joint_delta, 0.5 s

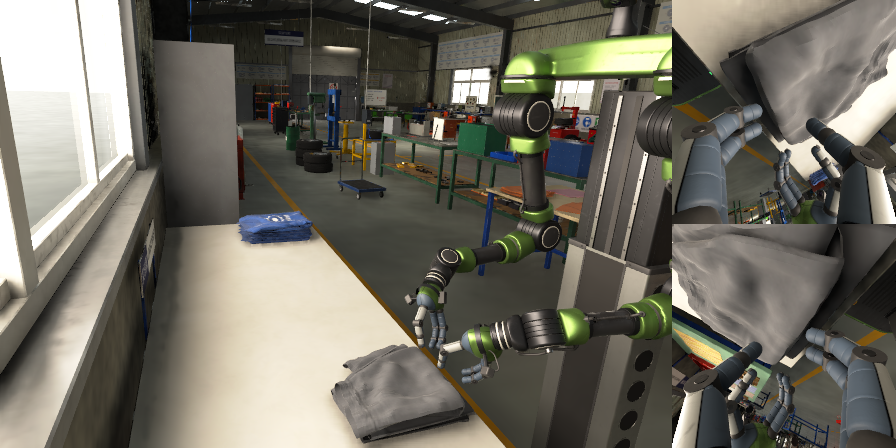R joints -3 -26 112 58 -39 134, 398 -79 122, 23 48 -85, -85 -33 -41, 48, tips 0 -33 146, 12 32 146, -12 32 146. L joints -13 -25 111 51 -31 144, 398 44 121, 23 -47 -85, 85 -33 41, 48, tips 0 33 145, 12 -32 146, -12 -32 146. Torso joints 758. Base. Camera 978 823 746, -31 -91 -28, -95 32 3

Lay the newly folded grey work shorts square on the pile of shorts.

R494495498503510492499t500500499i500500500m500500500 L490495498494513505501t500500499i500500500m500500500 B500500500
